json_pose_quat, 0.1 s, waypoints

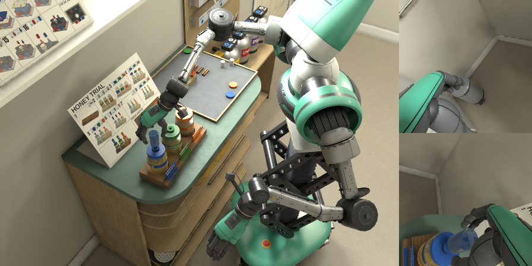R 576 60 1018, 1 1 -100, 94 34 1, 51, tips 15 13 124, 24 80 126, 6 80 125, -10 41 66, -21 39 58. L 350 455 970, -1 1 -100, -82 -57 0, 96, tips 15 12 123, 21 -106 124, 4 -106 125, -12 -107 122, -28 -104 102. Base. Camera 448 1001 2083, -3 -67 -74, -100 5 -1
{"right": {"position": [0.576, 0.060, 1.018], "rotation": [0.004, 0.575, 0.818, 0.006], "gripper": 0.051, "thumb": [0.015, 0.013, 0.124], "index": [0.024, 0.080, 0.126], "middle": [0.006, 0.080, 0.125], "ring": [-0.010, 0.041, 0.066], "little": [-0.021, 0.039, 0.058]}, "left": {"position": [0.350, 0.455, 0.970], "rotation": [0.005, -0.886, 0.463, 0.006], "gripper": 0.096, "thumb": [0.015, 0.012, 0.123], "index": [0.021, -0.106, 0.124], "middle": [0.004, -0.106, 0.125], "ring": [-0.012, -0.107, 0.122], "little": [-0.028, -0.104, 0.102]}, "base": [0.000, 0.000, 0.000]}

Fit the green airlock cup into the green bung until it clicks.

{"right": {"position": [0.576, 0.060, 1.038], "rotation": [0.001, 0.575, 0.818, 0.004], "gripper": 0.052, "ring": [-0.010, 0.040, 0.066], "little": [-0.021, 0.039, 0.060]}, "left": {"rotation": [0.007, -0.885, 0.465, 0.005]}}
